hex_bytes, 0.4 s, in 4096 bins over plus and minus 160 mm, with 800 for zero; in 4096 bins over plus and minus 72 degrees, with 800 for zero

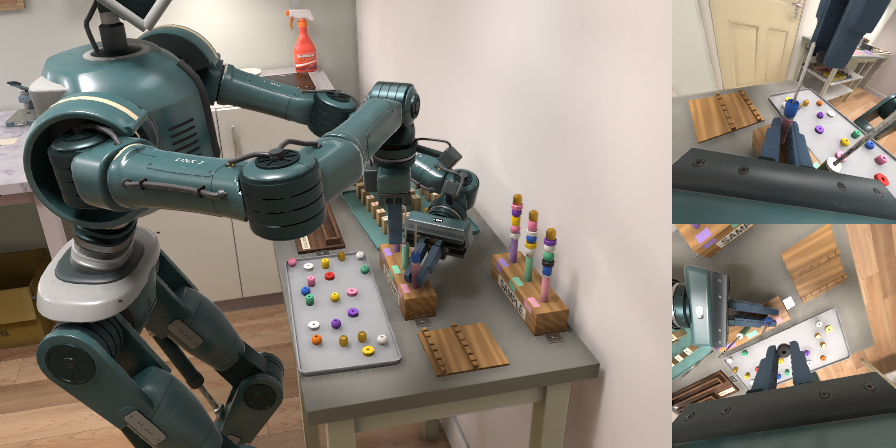R 64 519 944, 0 100 0, -9 0 -100, 18. L 97 612 960, -47 34 -81, -86 0 50, 11. Base. Camera 1478, -3 47 88, 100 6 0

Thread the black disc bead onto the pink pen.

959746676800800800E5F800800800800800800FEF800800800
